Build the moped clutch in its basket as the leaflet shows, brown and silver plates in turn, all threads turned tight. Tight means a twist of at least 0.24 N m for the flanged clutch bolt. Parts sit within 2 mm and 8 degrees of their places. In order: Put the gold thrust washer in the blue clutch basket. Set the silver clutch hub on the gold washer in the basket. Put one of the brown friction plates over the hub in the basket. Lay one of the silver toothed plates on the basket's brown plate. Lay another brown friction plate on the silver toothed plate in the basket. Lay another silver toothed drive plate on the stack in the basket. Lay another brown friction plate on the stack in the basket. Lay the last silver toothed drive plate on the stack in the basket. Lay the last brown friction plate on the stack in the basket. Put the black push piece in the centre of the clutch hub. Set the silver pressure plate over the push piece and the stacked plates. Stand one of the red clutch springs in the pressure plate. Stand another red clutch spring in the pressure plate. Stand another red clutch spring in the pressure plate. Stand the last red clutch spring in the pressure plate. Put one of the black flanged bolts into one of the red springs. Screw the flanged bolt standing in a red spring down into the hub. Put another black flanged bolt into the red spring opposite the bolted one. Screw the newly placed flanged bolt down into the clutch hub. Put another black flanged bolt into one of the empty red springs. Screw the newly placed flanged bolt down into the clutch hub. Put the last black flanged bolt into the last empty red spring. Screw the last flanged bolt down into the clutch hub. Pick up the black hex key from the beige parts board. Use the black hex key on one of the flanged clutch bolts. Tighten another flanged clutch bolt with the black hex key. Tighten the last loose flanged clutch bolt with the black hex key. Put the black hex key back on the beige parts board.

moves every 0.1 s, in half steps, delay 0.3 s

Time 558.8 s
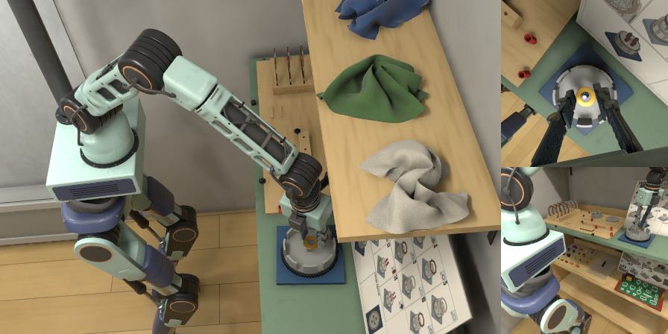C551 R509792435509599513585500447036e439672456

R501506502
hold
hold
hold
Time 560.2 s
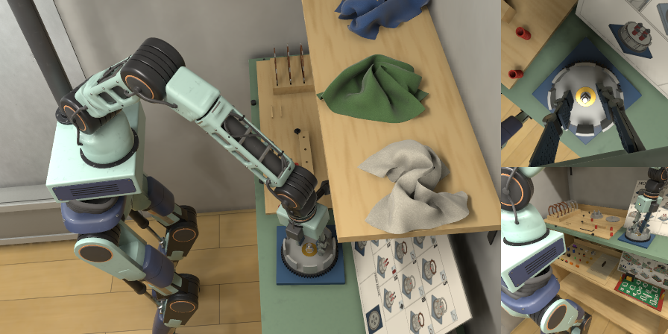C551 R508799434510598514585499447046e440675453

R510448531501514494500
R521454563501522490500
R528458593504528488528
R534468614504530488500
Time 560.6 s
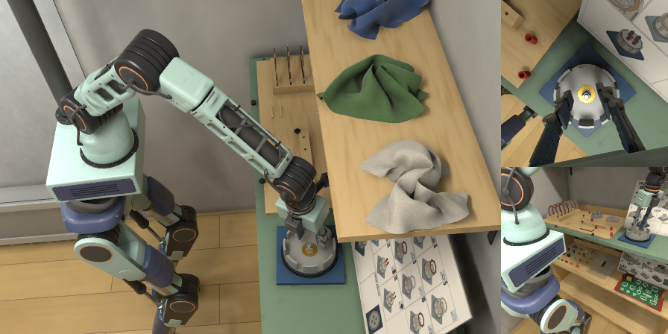C551 R509790436512598514583498444046e436668458

R534478618506530487500e486470556
R534486622507530484500e488476552
R534490622508532483500
R534494622510530482500
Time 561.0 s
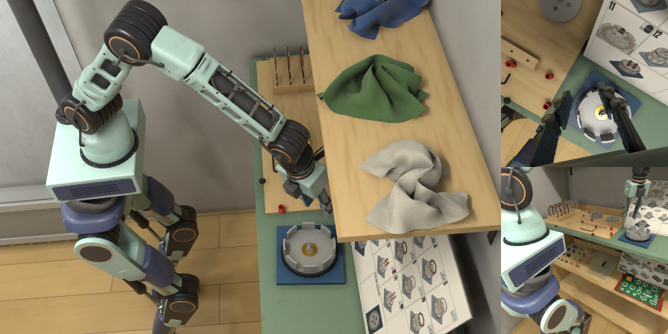C551 R516782457524596512569492428060e432660471

R534498622512528481500
R533504621511528479500
R535508620512528478500
R536512621516528476500
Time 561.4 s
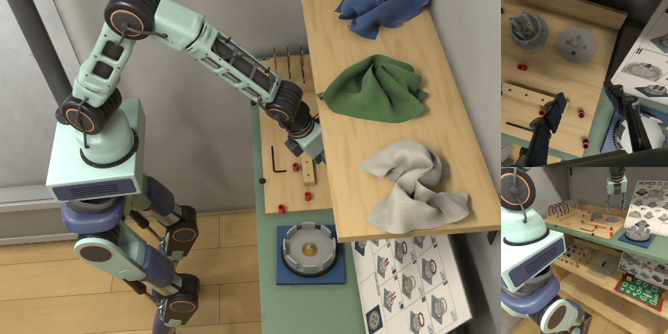C551 R524780483539591511549489414074e432657483

R538516618517528475500
R541524611517524475500
R544530600517522475500e549540540
R540532567513518480500
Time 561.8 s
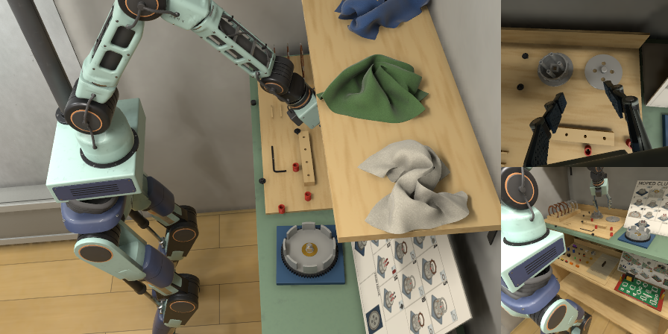C551 R533782509556582509528491404074e437659498

R532528539510510486500
R518516514
R507506500502502496500
hold
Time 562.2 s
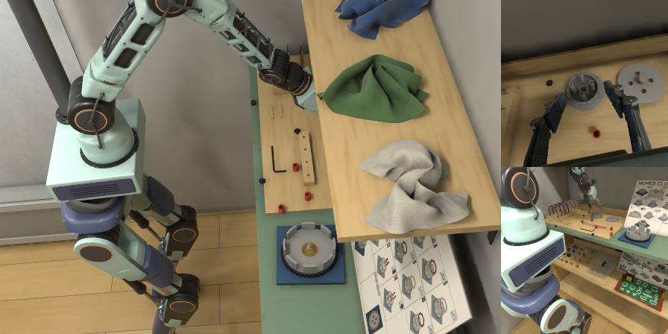C551 R542788528570571507512498401074e446668504

R500502500
hold
hold
R513514501500506500500
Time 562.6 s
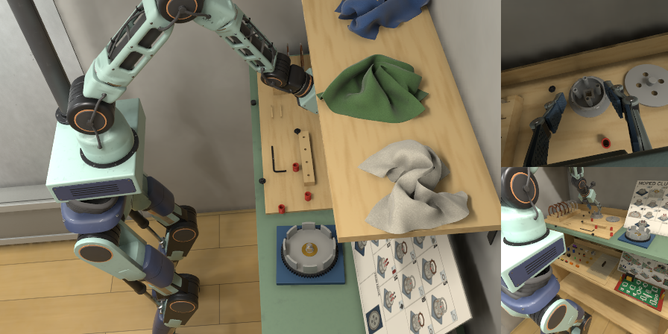C551 R543790529572569508511500401074e448669504

R526528500499512503500
R532532501
R526526500500504500500
R513514499
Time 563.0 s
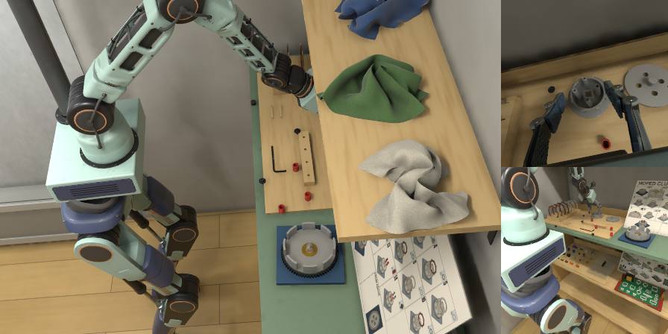C551 R545792528572569506508500400074e450672507

hold
hold
R500500500
R500500500500500500471
